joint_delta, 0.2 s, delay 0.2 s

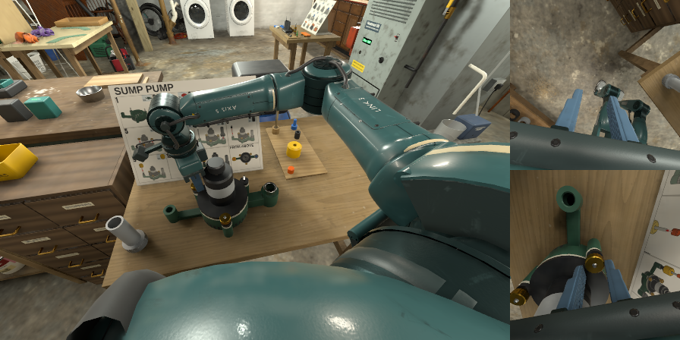R joints 90 24 -96 96 -92 87 -17, 456 -73 93, 1 -5 -100, 100 -3 1, 29. L joints 128 83 -104 115 -75 110 -129, 340 392 264, -1 0 -100, 29 -96 0, 36. Torso joints 358. Base. Head -31 47. Camera 99 -41 485, 59 -35 -73, -51 -86 0

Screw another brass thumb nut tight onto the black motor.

R496457503454505505497499 L499500499498499499498500 B500500500
